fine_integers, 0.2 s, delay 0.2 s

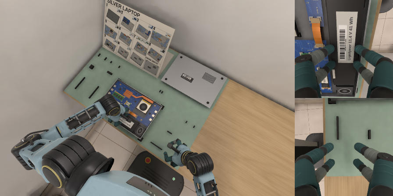R 257 31 75, 0 42 -91, 100 0 0, 38, tips 19 -27 131, 19 27 131, -19 27 131, -19 -27 131. L 257 347 34, 1 0 -100, -100 0 -1, 37, tips 19 28 131, 19 -26 131, -19 -26 131, -19 28 131. Base. Camera 189 74 916, 25 23 -94, 56 -83 -5
25737,3121,7465,-19834,-19746,-4381,3760,1863,-2660,13140,1857,2720,13090,-1857,2730,13073,-1857,-2716,13074,25726,34710,3384,-22210,22124,-91,3737,1858,2785,13062,1857,-2572,13130,-1857,-2572,13117,-1857,2781,13120,0,0,0

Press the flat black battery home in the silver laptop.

25717,3113,7474,-19832,-19744,-4385,3715,1863,-2665,13136,1857,2741,13113,-1857,2763,13078,-1857,-2771,13088,25641,34665,2874,-22112,22049,6,2291,1856,33,11983,1857,1344,11127,-1857,1342,11112,-1857,-1273,11123,8,9,1
